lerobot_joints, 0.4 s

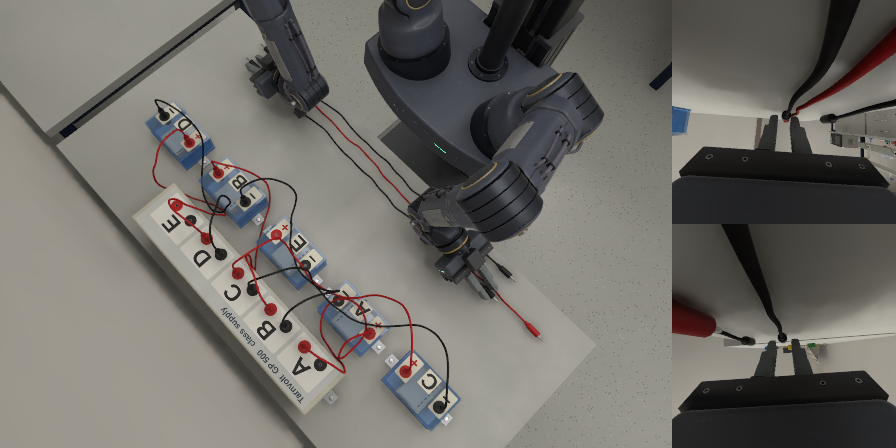R joints 13 55 2 127 -103 82 2, 324 -402 23, 1 -87 -50, 100 1 0, 21. L joints -3 60 -3 126 -89 77 6, 324 345 21, -1 87 -50, -100 -1 0, 17. Torso joints 514. Base. Camera 690 268 1131, -20 -21 -96, -73 68 0
{"right_j1.pos": 12.6, "right_j2.pos": 55.4, "right_j3.pos": 1.6, "right_j4.pos": 127.1, "right_j5.pos": -102.7, "right_j6.pos": 82.0, "right_j7.pos": 2.0, "right_grip.pos": 19, "left_j1.pos": -3.2, "left_j2.pos": 59.8, "left_j3.pos": -3.1, "left_j4.pos": 125.6, "left_j5.pos": -89.3, "left_j6.pos": 77.2, "left_j7.pos": 5.6, "left_grip.pos": 16, "t1.pos": 513.9, "forward.pos": 0.0, "left.pos": 0.0, "turn_left.pos": 0.0}

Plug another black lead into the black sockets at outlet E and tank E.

{"right_j1.pos": 13.0, "right_j2.pos": 56.8, "right_j3.pos": 0.9, "right_j4.pos": 126.3, "right_j5.pos": -103.7, "right_j6.pos": 81.7, "right_j7.pos": 2.8, "right_grip.pos": 19, "left_j1.pos": -2.8, "left_j2.pos": 61.1, "left_j3.pos": -3.4, "left_j4.pos": 123.8, "left_j5.pos": -89.8, "left_j6.pos": 76.9, "left_j7.pos": 5.1, "left_grip.pos": 16, "t1.pos": 514.0, "forward.pos": 0.0, "left.pos": 0.2, "turn_left.pos": 0.0}
